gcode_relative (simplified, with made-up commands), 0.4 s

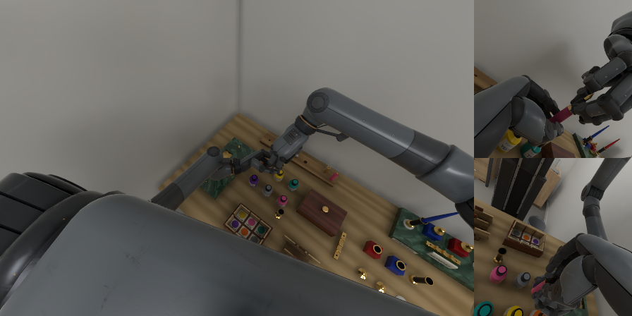R 435 -19 196, 1 0 -100, -80 60 -1, 18, tips 17 30 123, 25 64 125, 6 64 125, -13 40 66. L 440 -11 144, -18 -98 -1, -98 18 -1, 9, tips 17 -34 123, 25 -59 124, 6 -59 124, -14 -43 56. Base. Head 20 60. Camera 113 23 729, 47 17 -87, 34 -94 0

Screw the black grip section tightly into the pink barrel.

T1 G91 G1 X0.2 Y0.9 Z0.0 A0.0 B0.0 C0.0 S10.5
T1 M100 (thumb) -0.2 2.3 1.0
T1 M100 (index) -0.8 -5.9 0.1
T1 M100 (middle) 0.0 -5.3 0.2
T2 G91 G1 X0.0 Y0.0 Z0.0 A0.0 B0.0 C0.0 S0.0
T2 M100 (thumb) -1.2 0.4 -0.4
